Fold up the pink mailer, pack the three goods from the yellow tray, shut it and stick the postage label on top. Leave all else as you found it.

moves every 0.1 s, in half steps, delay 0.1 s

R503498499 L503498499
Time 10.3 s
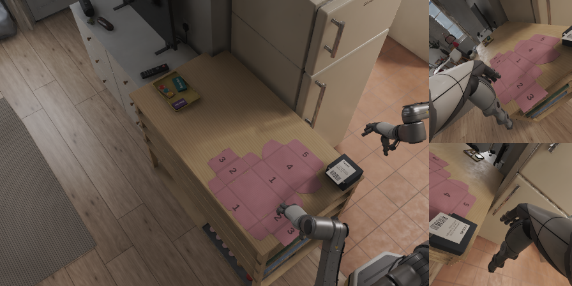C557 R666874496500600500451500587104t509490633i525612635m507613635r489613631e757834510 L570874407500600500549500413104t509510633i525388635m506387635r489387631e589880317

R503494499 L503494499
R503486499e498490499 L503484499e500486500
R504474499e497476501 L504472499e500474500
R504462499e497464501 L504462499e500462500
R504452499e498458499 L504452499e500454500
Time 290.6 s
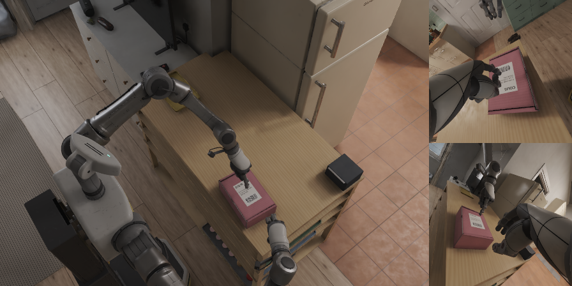C557 R549883405499587550499450587030t515528634i526574635m507574635r489544571e499825295 L518895472489599509424486563000t527415602i531381631m505457571r489460563e442788510

R494498498
hold
L498498499
hold
L498500499
L504510493
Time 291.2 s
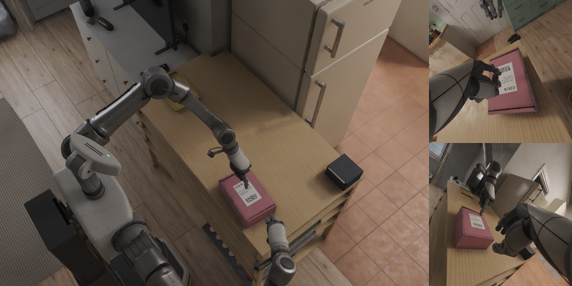C557 R548883404499587550499450587030t515528634i526574635m507574635r489544571e499825295 L518895471489599509424486563000t527415602i531381631m505457571r489460563e442787510

R496498501 L511522485
L512528483
L510530489
L501530496
L497528501
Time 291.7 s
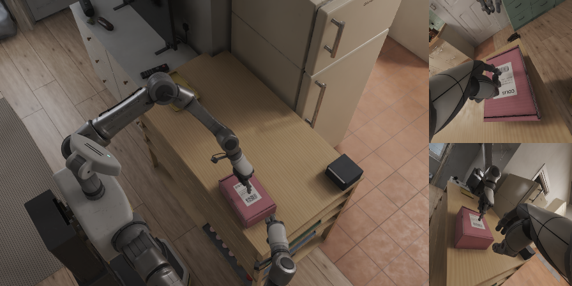C557 R548883404499587550499450587030t515528634i526574635m507574635r489544571e499825295 L521902468489599509424485563000t527415602i531381631m505457571r489460563e446793507

L494522504
L494516504
L495516502
L496512501
L499498497i499502501
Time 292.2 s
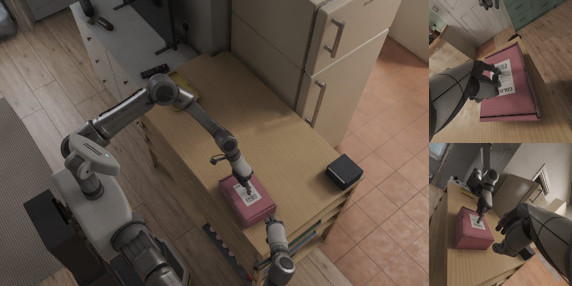C557 R548882404500587550499450587030t515528634i526574635m507574635r489544571e499825295 L521906469491599508424488563000t527415602i532380630m505457571r489460563e446797510

L500480494i499503501
L513474475
L521482456i500501500
L516500465i500499500
L504514489
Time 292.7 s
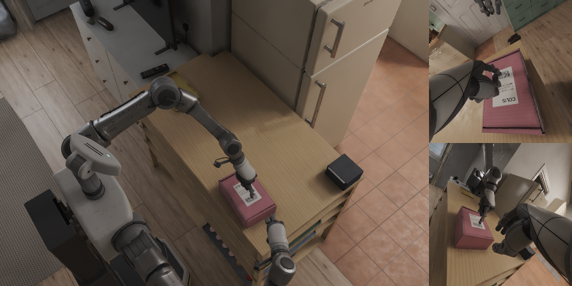C557 R548883404499587550499450587030t515528634i526574635m507574635r489544571e499825295 L524902462489599509424486563000t527415602i531383631m505457571r489460563e449794503

L496522505
L495522509
L494516504
L496514501
hold
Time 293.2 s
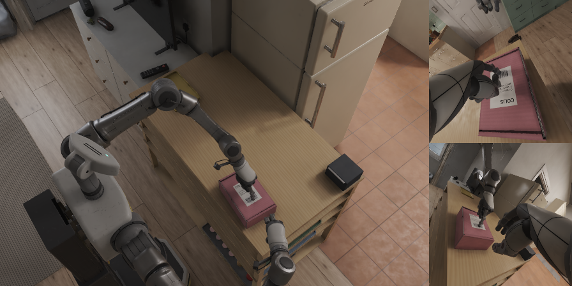C557 R548882405500587550499450587030t515528634i526574635m507574635r489544571e499825295 L524906463491599508424488563000t527415602i532379630m505457571r489460563e450798504

Li499503501
hold
Li499503501
Rt500499500i500501500m500501500 L495510502i498503501
Rt499495500i500505500m500505500 L494488504
Rt499492499i500508500m500508500 L491458508
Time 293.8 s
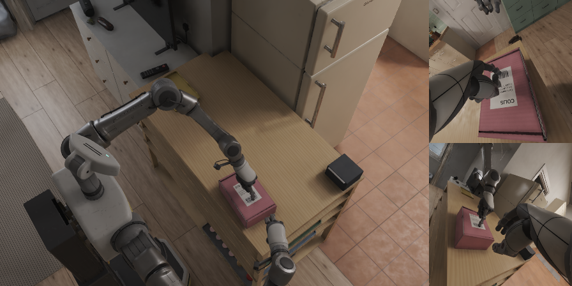C557 R548883404500587550499450587030t515527634i526574635m507574635r489544571e499825295 L525906463491599507424489564000t527415602i532380631m505457571r489460563e449799505

Rt499492499i500509500m500508500 L477438524502496501500
Rt499494500 L457438545499492497500i501499500
L447446562497488497500
L444454572497488497500
L439462579498486495500
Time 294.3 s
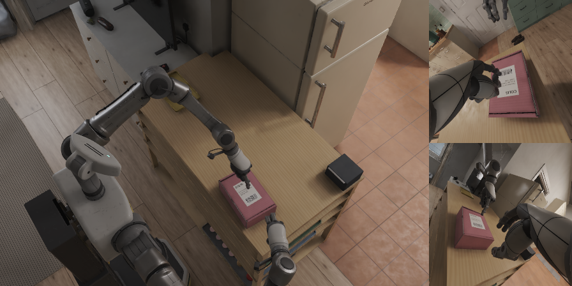C557 R548882404500587550499450587049t513518634i526584635m507583635r489544571e499824295 L517893472492599507420489559000t527415602i531382631m505457571r489460563e440785511

L436468582496486494500
L434468583496486494500
L432470582496486494500
L439472572498486495500
L450478561497488497500
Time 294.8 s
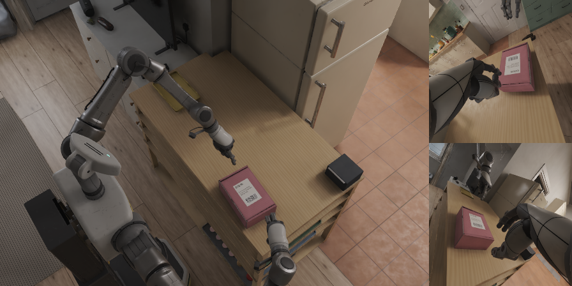C557 R548883404499587550499450587050t513518634i526584635m507583635r489544571e499825295 L501883494497600502413497548000t527415602i531382631m505457571r489460563e417778530

L464484543498492499500
L478490528498496499500
L488494517
L491498508
L495498502
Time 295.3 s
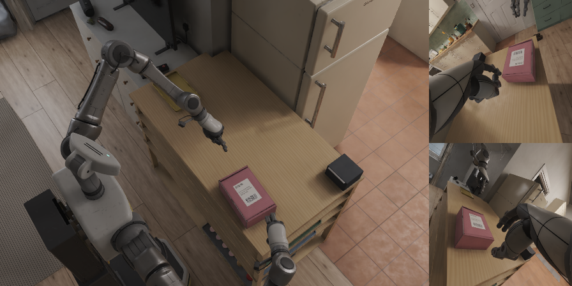C557 R548883404499587550499450587050t513518634i526584635m507583635r489544571e499825295 L493880504500600500409500542000t527415602i531382631m505457571r489460563e404777537

hold
hold
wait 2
L497500501
R499498502 L499500502
L499500502
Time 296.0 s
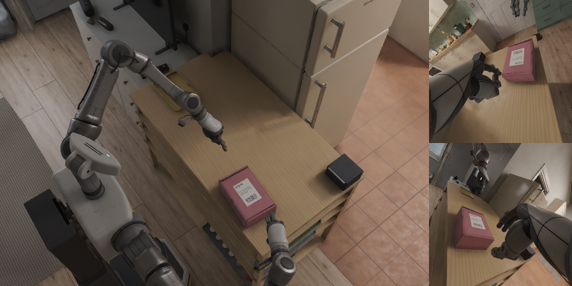C557 R548883404499587550499450587050t513518634i526584635m507583635r489544571e499825295 L492880505499600500409499542000t527415602i531382631m505457571r489460563e404777537

hold
R496498499
hold
hold
hold
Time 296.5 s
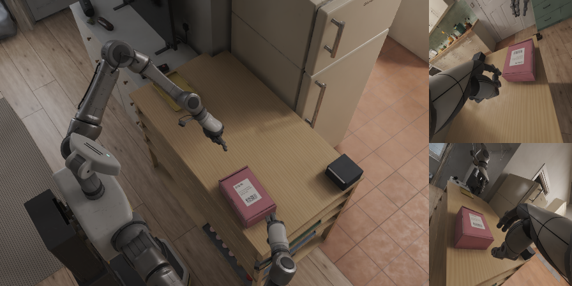C557 R548883405499587550499450587050t513518634i526584635m507583635r489544571e499825295 L493880505499600500409499542000t527415602i531382631m505457571r489460563e404777537

hold
hold
hold
hold
hold
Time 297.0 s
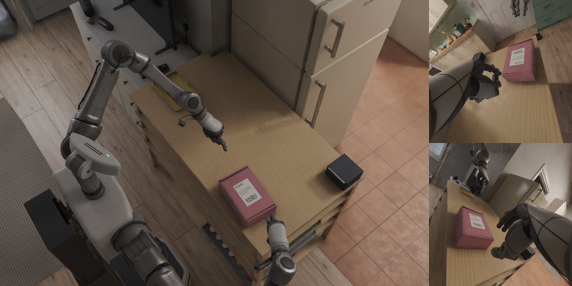C557 R549883405499587550499450587050t513518634i526584635m507583635r489544571e499825295 L493880505499600500409499542000t527415602i531382631m505457571r489460563e404777537

done
